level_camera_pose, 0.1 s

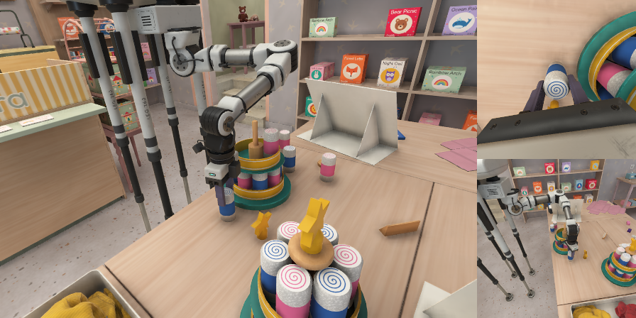R -63 433 568, 0 100 0, 39 0 92, 44. Base. Camera 1274, -3 49 87, 100 6 0
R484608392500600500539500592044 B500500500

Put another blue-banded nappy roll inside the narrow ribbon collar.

R484608392500600500539500592031
